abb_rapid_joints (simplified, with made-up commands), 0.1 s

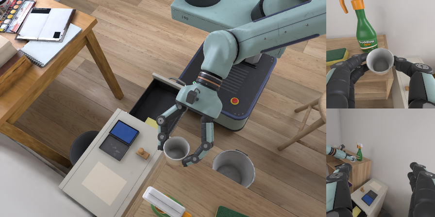R joints 30 -7 -4 133 76 69 -78, 544 -319 616, 86 51 -7, 51 -85 13, 152, tips 0 -92 177, 15 90 178, -15 90 178. L joints 23 42 51 113 67 -63 29, 771 137 451, 88 1 -47, 0 -100 -1, 52, tips 0 38 176, 15 -37 178, -15 -37 178. Torso joints 387. Camera 917 263 1060, -34 -32 -89, -53 84 -10
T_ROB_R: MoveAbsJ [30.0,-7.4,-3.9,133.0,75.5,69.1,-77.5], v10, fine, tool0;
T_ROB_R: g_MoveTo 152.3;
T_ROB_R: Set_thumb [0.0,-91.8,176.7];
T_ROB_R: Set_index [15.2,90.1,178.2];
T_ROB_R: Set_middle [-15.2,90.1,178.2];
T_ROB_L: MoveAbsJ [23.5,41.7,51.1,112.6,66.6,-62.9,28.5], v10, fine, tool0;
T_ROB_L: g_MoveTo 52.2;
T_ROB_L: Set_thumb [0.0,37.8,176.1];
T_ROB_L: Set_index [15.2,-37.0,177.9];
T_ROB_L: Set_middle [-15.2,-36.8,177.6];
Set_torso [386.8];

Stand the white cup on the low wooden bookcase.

T_ROB_R: MoveAbsJ [30.0,-7.4,-4.0,133.0,75.5,69.1,-77.5], v10, fine, tool0;
T_ROB_L: MoveAbsJ [22.7,42.9,48.9,104.0,76.9,-58.1,17.1], v400, fine, tool0;
T_ROB_L: g_MoveTo 37.7;
T_ROB_L: Set_thumb [0.0,28.0,174.2];
T_ROB_L: Set_index [15.2,-29.3,176.0];
T_ROB_L: Set_middle [-15.2,-29.1,176.0];
